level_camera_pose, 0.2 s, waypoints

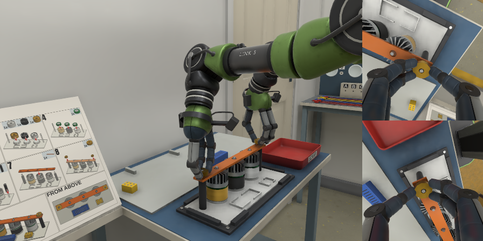R 219 270 835, 5 99 -10, 51 -11 -85, 19, tips 0 -19 143, 12 18 146, -12 17 145. L 36 271 625, 5 99 10, -38 11 -92, 18, tips 0 18 144, 12 -17 145, -12 -17 146. Base. Camera 375, -1 24 97, 100 4 0
R555567459505599490551489415019t500500500i500500500m500500500 L509568406505599510462511408018t500500500i500500500m500500500 B500500500

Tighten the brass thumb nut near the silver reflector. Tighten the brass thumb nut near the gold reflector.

R555567459500599489496489401004t500527487i500478490m500480491 L509568406509599506418511444003t500475488i500520492m500521491
